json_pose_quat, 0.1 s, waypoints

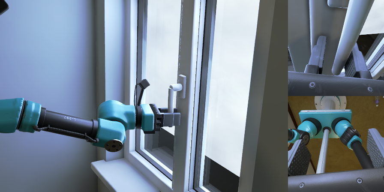R 353 -101 1474, 0 0 -100, 17 -99 0, 94. L 952 245 1226, 95 -32 -2, -32 -95 -1, 32. Camera 408 -609 1591, 44 85 -29, 89 -45 2
{"right": {"position": [0.353, -0.101, 1.474], "rotation": [0.001, -0.996, -0.084, -0.002], "gripper": 0.094}, "left": {"position": [0.952, 0.245, 1.226], "rotation": [0.109, 0.703, -0.118, 0.693], "gripper": 0.032}}

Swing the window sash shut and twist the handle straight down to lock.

{"right": {"position": [0.353, -0.102, 1.474], "rotation": [0.001, -0.997, -0.083, -0.002]}, "left": {"position": [0.951, 0.242, 1.226], "rotation": [0.112, 0.698, -0.115, 0.698], "gripper": 0.043}}
